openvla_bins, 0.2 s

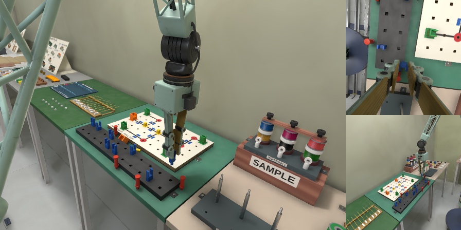R 0 117 727, -6 90 43, 67 -28 68, 21. Base. Camera 530, 7 -90 -43

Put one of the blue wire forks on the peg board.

130 107 157 128 128 128 17 128 128 128
